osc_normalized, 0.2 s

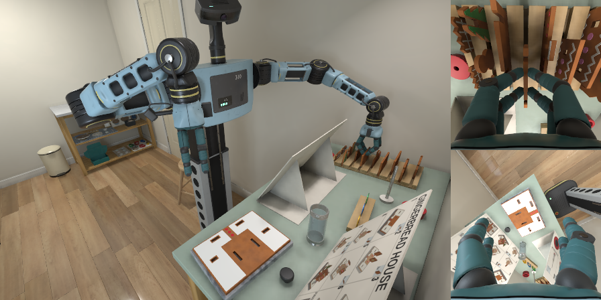R 383 -360 363, 0 0 -100, -86 50 0, 112, tips 19 -66 131, 19 66 131, -19 66 131, -19 -66 131. L 514 470 88, 0 0 -100, 100 7 0, 2, tips 19 9 131, 19 -9 131, -19 -9 131, -19 9 131. Base. Camera 795 -590 606, -70 55 -45, 65 76 -8

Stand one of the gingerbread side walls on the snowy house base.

[0.000, 0.000, 0.000, 0.000, 0.000, 0.000, -1.00, 0.000, 0.000, 0.000, 0.000, 0.000, 0.000, 0.000, 0.000, 0.000, 0.000, 0.000, 0.000, -0.008, 0.001, 0.037, 0.000, 0.000, 0.000, 1.00, 0.000, 0.000, 0.000, 0.000, 0.000, 0.000, 0.000, 0.000, 0.000, 0.000, 0.000, 0.000, 0.000, 0.000, 0.000]
